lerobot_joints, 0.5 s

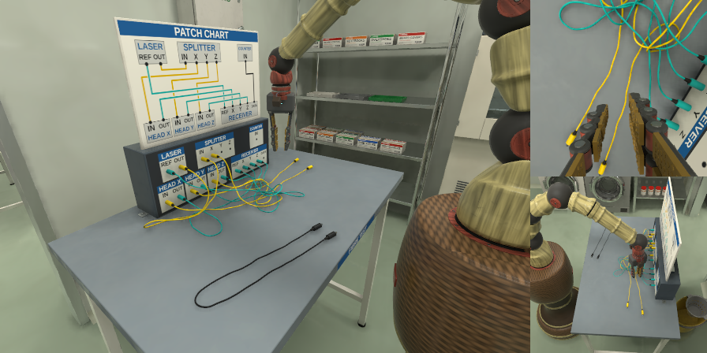R joints 25 20 27 79 -1 54 54, 608 -270 135, 1 -3 -100, 98 22 0, 25. Torso joints 204. Base. Camera 295 604 418, 36 -84 -40, -92 -39 -2
{"j1.pos": 24.7, "j2.pos": 19.7, "j3.pos": 26.7, "j4.pos": 78.7, "j5.pos": -1.3, "j6.pos": 53.6, "j7.pos": 53.7, "grip.pos": 19, "t1.pos": 203.5, "forward.pos": 0.0, "left.pos": 0.0, "turn_left.pos": 0.0}

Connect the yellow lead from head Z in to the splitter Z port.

{"j1.pos": 37.1, "j2.pos": 23.0, "j3.pos": 28.7, "j4.pos": 78.1, "j5.pos": -2.0, "j6.pos": 49.4, "j7.pos": 71.1, "grip.pos": 19, "t1.pos": 203.5, "forward.pos": 0.1, "left.pos": -0.1, "turn_left.pos": 0.0}
